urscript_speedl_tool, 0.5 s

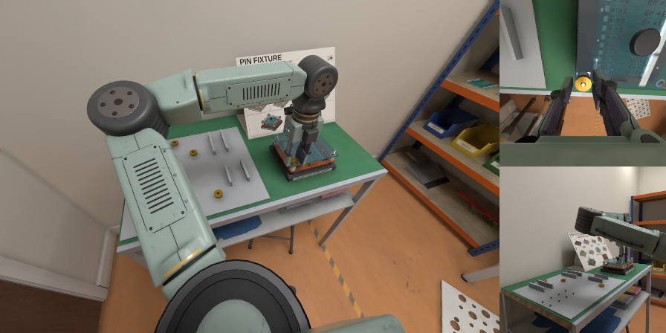R 139 411 402, 0 100 0, 93 0 36, 34. Base. Camera 503, 0 74 67, 100 0 0

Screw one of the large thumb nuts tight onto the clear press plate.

speedl(in_tool([0.000, 0.000, -0.001, 0.00, 0.00, -1.05]), a=5)
rq_move(184)
set_base([0.000, 0.000, 0.000])
